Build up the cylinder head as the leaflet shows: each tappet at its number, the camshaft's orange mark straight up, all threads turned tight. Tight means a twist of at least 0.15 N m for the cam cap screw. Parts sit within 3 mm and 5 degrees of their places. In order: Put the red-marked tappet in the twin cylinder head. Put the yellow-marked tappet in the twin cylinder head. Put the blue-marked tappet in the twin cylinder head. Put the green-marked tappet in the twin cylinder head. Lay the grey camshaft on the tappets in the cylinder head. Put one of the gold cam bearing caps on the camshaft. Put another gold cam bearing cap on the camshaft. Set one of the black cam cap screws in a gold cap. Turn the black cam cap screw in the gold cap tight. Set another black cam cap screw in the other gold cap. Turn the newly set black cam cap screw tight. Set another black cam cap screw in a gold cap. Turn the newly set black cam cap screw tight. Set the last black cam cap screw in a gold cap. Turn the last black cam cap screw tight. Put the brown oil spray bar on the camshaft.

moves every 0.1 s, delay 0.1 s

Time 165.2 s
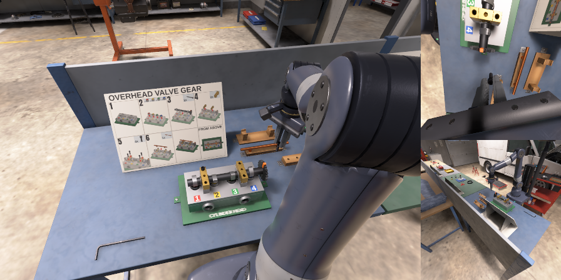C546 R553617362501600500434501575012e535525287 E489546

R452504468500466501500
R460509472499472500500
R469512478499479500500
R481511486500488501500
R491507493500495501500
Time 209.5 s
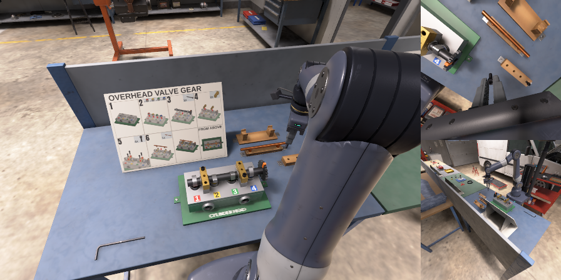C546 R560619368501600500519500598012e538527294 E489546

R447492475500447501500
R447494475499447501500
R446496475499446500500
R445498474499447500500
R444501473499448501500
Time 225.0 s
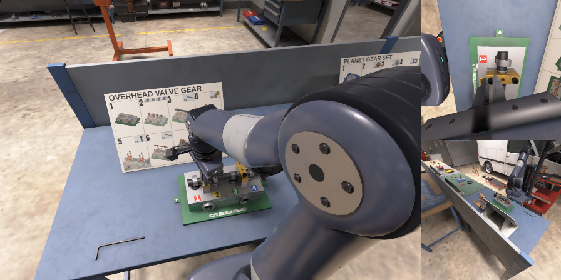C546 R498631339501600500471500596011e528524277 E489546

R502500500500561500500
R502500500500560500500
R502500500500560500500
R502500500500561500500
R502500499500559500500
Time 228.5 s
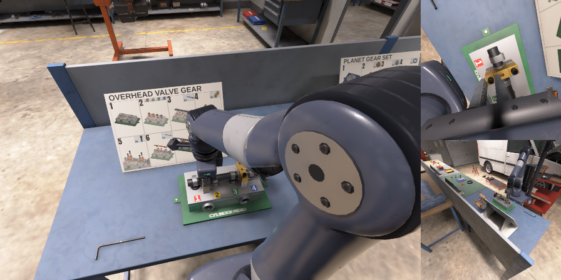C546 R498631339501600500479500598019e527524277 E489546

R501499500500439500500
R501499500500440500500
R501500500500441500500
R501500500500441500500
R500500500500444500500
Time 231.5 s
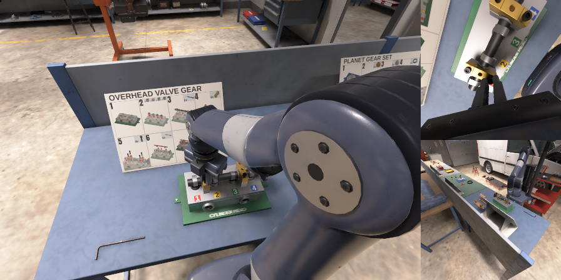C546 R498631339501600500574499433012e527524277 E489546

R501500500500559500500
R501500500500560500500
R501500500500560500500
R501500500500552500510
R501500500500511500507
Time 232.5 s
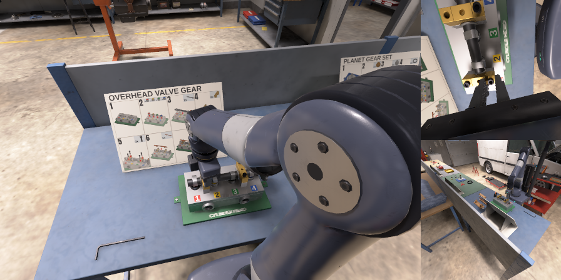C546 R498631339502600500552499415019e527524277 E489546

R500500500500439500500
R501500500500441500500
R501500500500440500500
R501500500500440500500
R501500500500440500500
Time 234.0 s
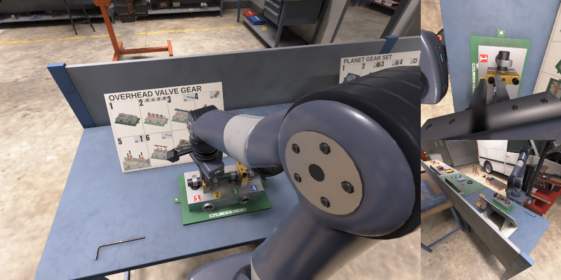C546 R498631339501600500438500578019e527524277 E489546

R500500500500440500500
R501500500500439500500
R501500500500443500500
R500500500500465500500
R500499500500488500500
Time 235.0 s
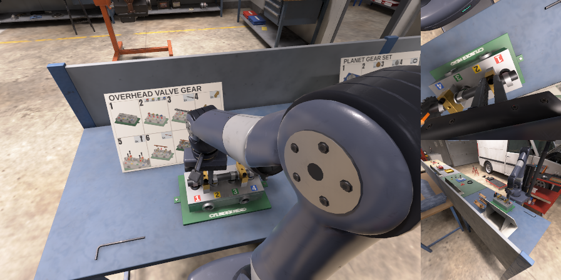C546 R498631339501600500401501515012e527524277 E489546

R501500500500561500500
R502500500500560500500
R502500500500560500500
R502500500500560500500
R502500500500559500500
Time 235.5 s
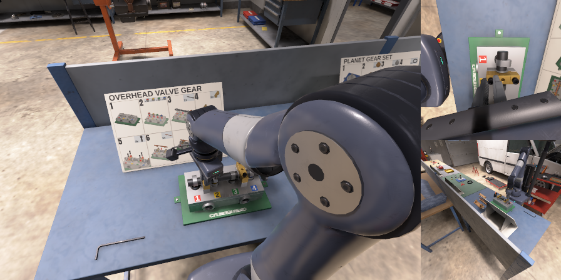C546 R498631339501600500471500596012e528524277 E489546

R502500500500561500500
R502500500500560500500
R502500500500561500500
R502500499500560500500
R502500499500561500500
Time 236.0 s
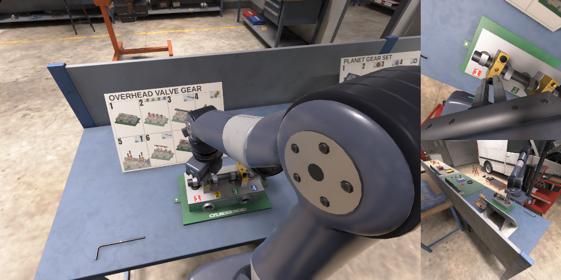C546 R498632339501600501566499575012e527524277 E489546

R502500499500560500500
R502500499500559500500
R502500499500559501500
R502500499500559501500
R501500499499560500500
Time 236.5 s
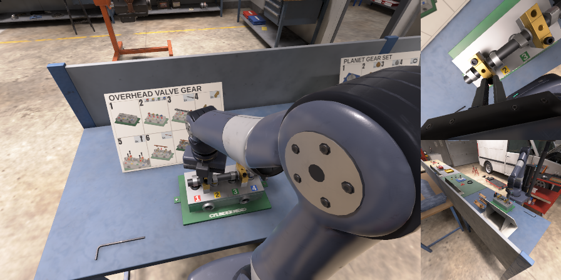C546 R498632339501600501596499473012e527524277 E489546

R501500499499561500500
R501500499500561500500
R501500499500559500500
R501500499500560501500
R501500500500560501500
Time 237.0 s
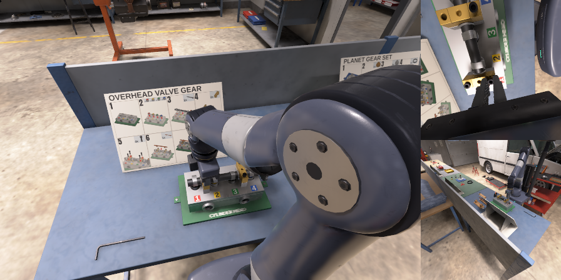C546 R498632339501600500505500400012e527524278 E489546

R501500500500551500510
R501500500500510500506
R501500500500467500500
R501500500500444500500
R501500500500440500500
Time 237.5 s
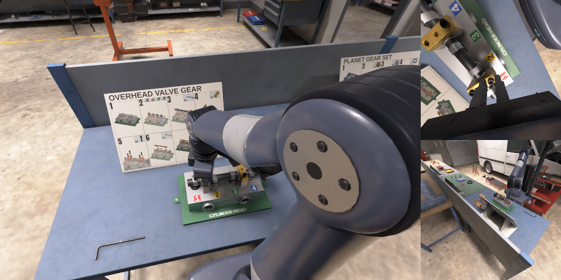C546 R498632339501600500498500400018e527524278 E489546

R500499500500439500500
R500499500500439500500
R501500500500440500500
R501500500500440500500
R501500500500440500500
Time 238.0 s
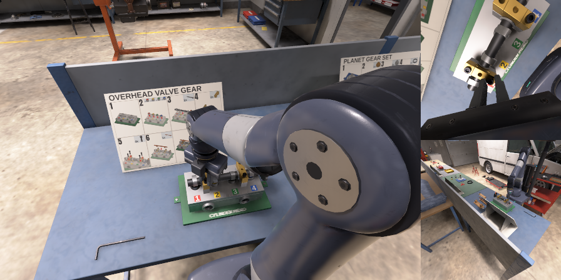C546 R498632339501600500594499466018e527524278 E489546

R500500500500440500500
R500500499500440500500
R501499499500440500500
R501499500500440500500
R501500500501440500500
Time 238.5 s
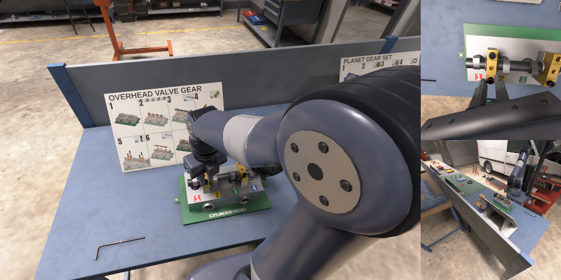C546 R498632339501600500572500570018e527524278 E489546

R500500500501439500500
R500500500500440499500
R501500500500440499500
R501500500500439500500
R501499500500441500500
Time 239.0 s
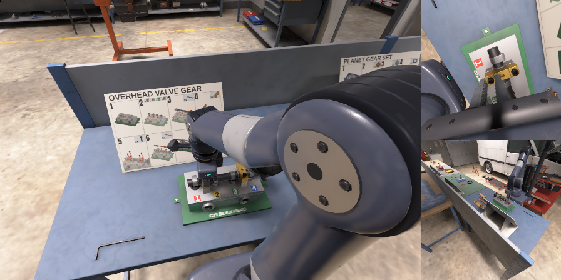C546 R498632339501600500468500595018e527524278 E489546

R501499500500440500500
R500500500500440500500
R500500500500439500500
R501500500500439500500
R501499499500445500500
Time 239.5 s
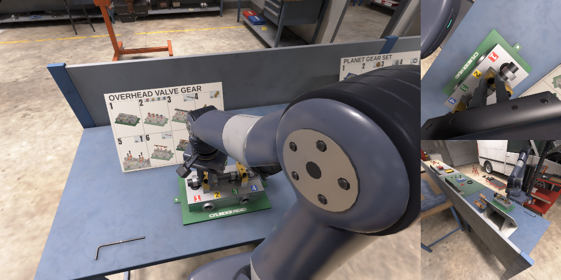C546 R498632339501600500401501511018e527524278 E489546

R501500499500465500500
R500500500
R500500500501498500500
hold
R501499500
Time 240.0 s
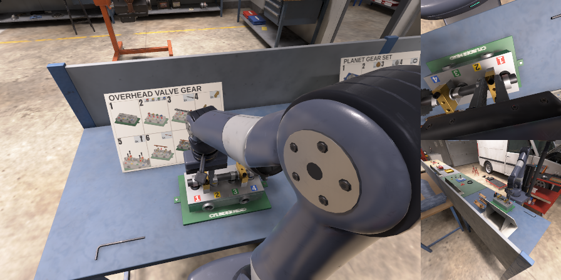C546 R498632339501600500402501480018e527524277 E489546

hold
hold
R501500500499506500482
R501500500499514500500
R500500500500532500500
R501500500501549500500
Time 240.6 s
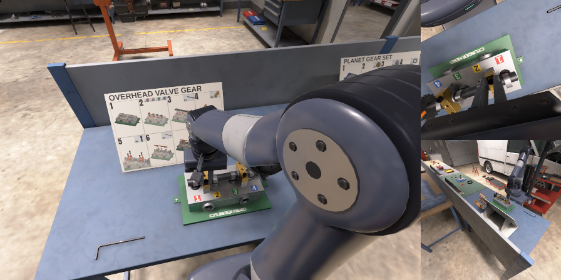C546 R498632339501600500400501505012e527524278 E489546

R501500500500556500500
R502500500500558500500
R502500500500558500500
R502500500500558500500
R502500500500559500500
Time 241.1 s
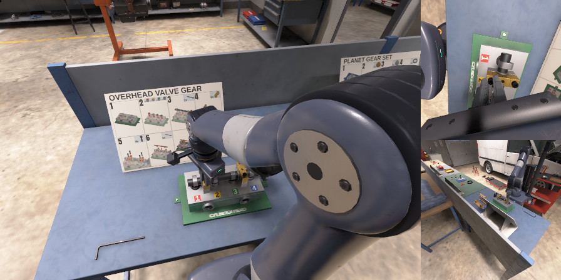C546 R498632339501600500457500590012e527524278 E489546

R502500500500559500500
R502500500500558500500
R502500500500559500500
R502499500500558500500
R502499500500558500500
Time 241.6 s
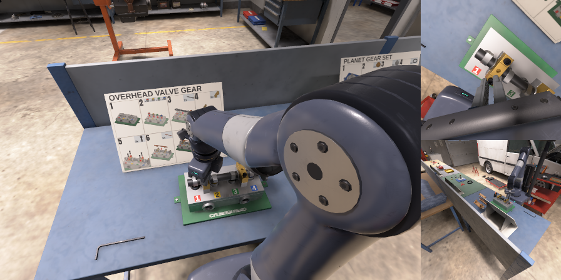C546 R498632339501600500561499579012e527524278 E489546

R502499499500558500500
R502499499500559500500
R502499499500559500500
R502499499500559500500
R502499499500559500500
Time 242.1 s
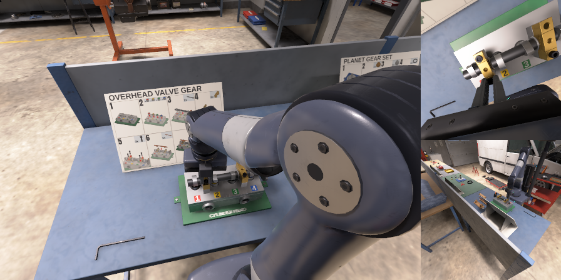C546 R498632339501600501599499483012e527524277 E489546

R501499499500559501500
R501499499500559501500
R501499499500558501500
R501499499500559500500
R501499500500556500500
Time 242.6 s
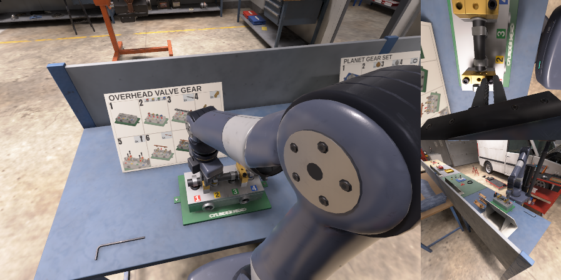C546 R498632339501600500540500408012e527524277 E489546

R501499500500547500500
R501499500500536500500
R501499500500531500500
R501499500500531501500
R501499500500530501500
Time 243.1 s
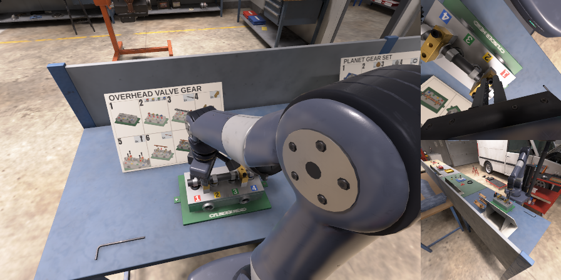C546 R498632339501600500464501407012e527524278 E489546

R501499500500530500500
R501499500500530500500
R501499500500527500500
R501499500500518500500
hold
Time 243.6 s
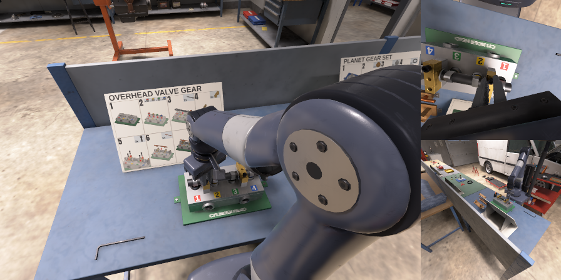C546 R498632339501600500421501439012e527524278 E489546

R501499500500501500500
hold
R501499500500499500510
R501499500500494500507
R501499500500487500500
R501500500500470500500
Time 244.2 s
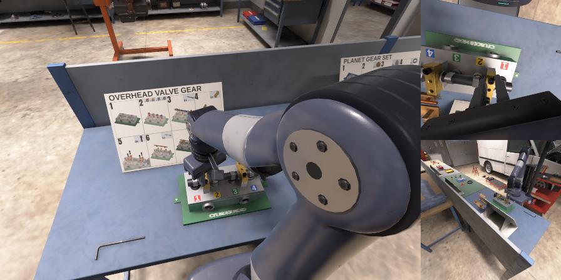C546 R498632339501600500423501437022e527524278 E489546

R501500500500454500500
R501500500500447500500
R500499500500446500500
R500499500500445500500
R501500499500446500500
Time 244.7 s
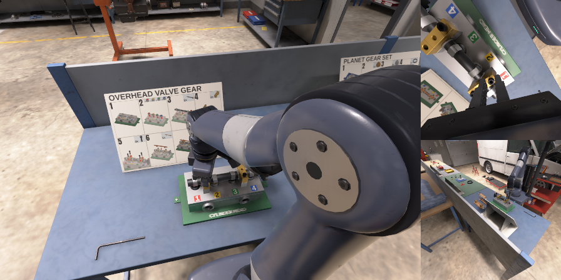C546 R498632339501600500492500400019e527524278 E489546

R501500499500445500500
R501500500500446500500
R500500500500445500500
R500500500500448500500
R501499500500468500500
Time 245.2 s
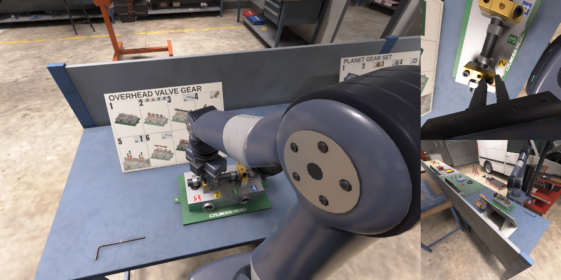C546 R498632339501600500586499449019e527524278 E489546

R501499500500488500500
hold
hold
R501500500500506500481
R501500500500513500500
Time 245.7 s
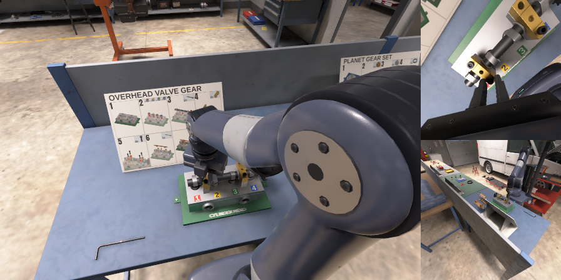C546 R498632339501600500594499467019e527524277 E489546

R500500500500522500500
R501500499500530500500
R501500500500534500500
R502500500500535500500
R502500500500534500500
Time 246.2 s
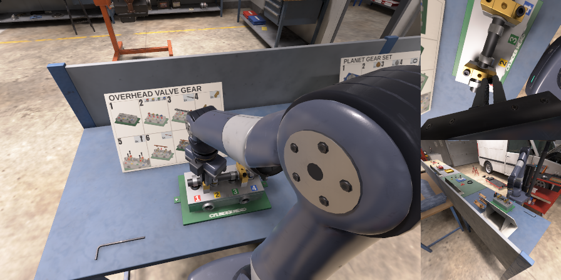C546 R498632339501600500571499429011e527524278 E489546

R501500500500532500500
R501500499500525500500
R501500500500495500500
hold
hold
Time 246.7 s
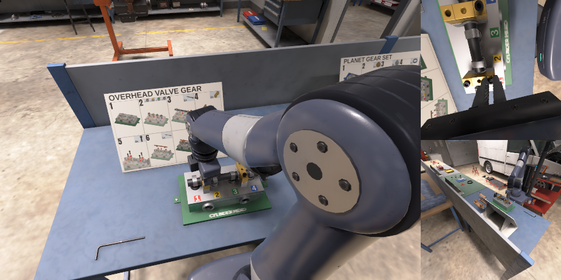C546 R498632339501600500544499410011e527524278 E489546

hold
hold
R500500500500500500510
R500500500500500500508
hold
R501499500
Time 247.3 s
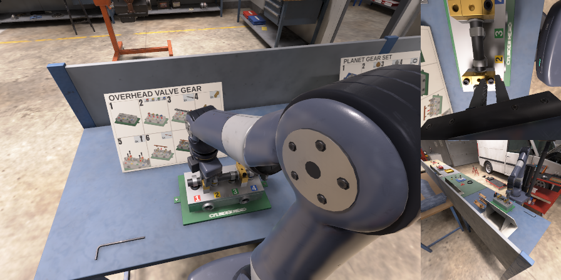C546 R498632339501600500544499410019e527524278 E489546

hold
R501496500
R501492500
R504487501500499500500
R508483503500498500500
R518480508500495500500
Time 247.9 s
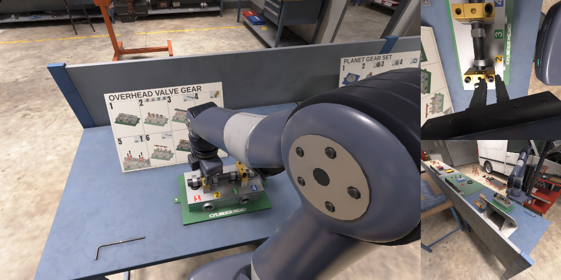C546 R499628339501600500545499411019e529524275 E489546

R529481513500492500500
R541487518500489500500
R550492522500486500507
R556496525500483500500
R558499526500481500500
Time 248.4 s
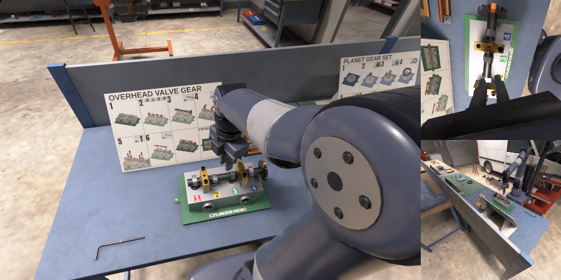C546 R515620347501600500559500419019e530524274 E489546

R558502526501480499500
R558504526501479499500
R558506525501478499500
R557509525500478499500
R557511525500478499500
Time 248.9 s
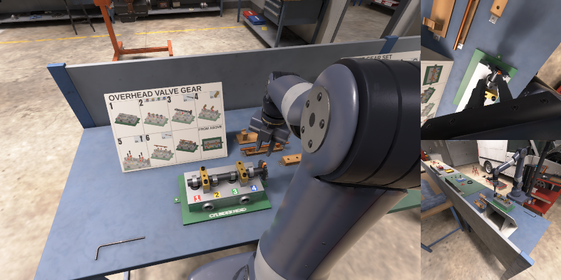C546 R549622361499600500587501450026e535526289 E489546

R557512525501478499500
R557514525501478499500
R556516525500478499500
R555519524500480499500
R553521523501481499500
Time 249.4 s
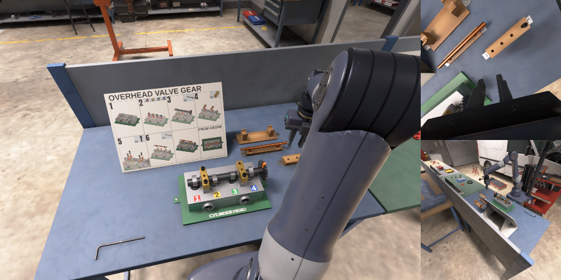C546 R579629374499600499599501488026e549534308 E489546

R551525522501482499500
R547527521501484499500
R540526518500488499500
R529523513500492499500
R517518508501495499500
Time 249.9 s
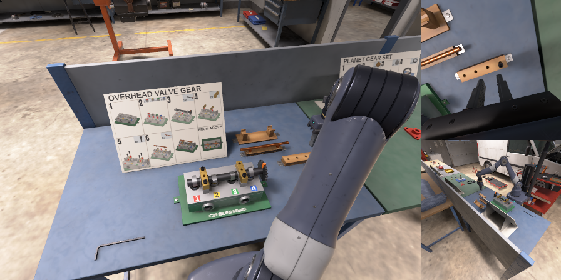C546 R603642384499600499599501516026e564548322 E489546

R507511503501497499500
R502504501
hold
hold
hold
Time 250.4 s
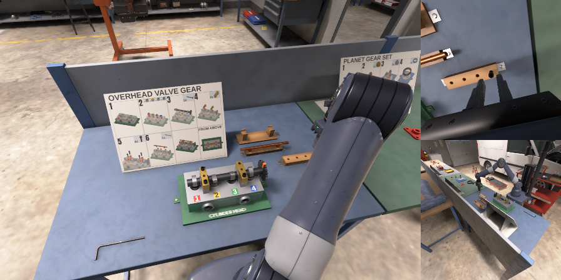C546 R607646386500600500598500520026e565550323 E489546

hold
hold
R499499499
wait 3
R500502499
R500505499
R500509499500501500500
R500511499
